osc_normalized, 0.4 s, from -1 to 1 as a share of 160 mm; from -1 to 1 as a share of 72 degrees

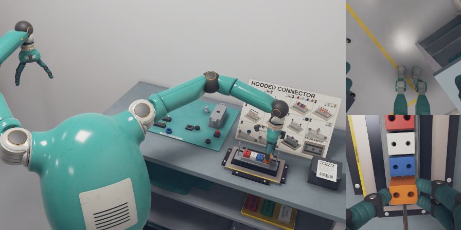R -176 -719 86, 1 -2 -100, 63 -78 2, 28, tips 0 -22 145, 12 23 146, -12 23 147. L 552 98 273, 0 0 -100, 0 -100 0, 126, tips 0 75 145, 12 -74 147, -12 -74 147. Base. Camera -999 208 1031, 73 -40 -55, -46 -89 4

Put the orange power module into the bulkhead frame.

[0.002, -0.004, -0.061, 0.000, 0.000, 0.000, 0.80, 0.000, -0.002, 0.009, 0.000, -0.008, -0.001, 0.000, -0.001, -0.007, 0.000, 0.000, 0.000, 0.000, 0.000, 0.000, -1.00, 0.000, 0.000, 0.000, 0.000, 0.000, 0.000, 0.000, 0.000, 0.000, 0.000, 0.000, 0.000]
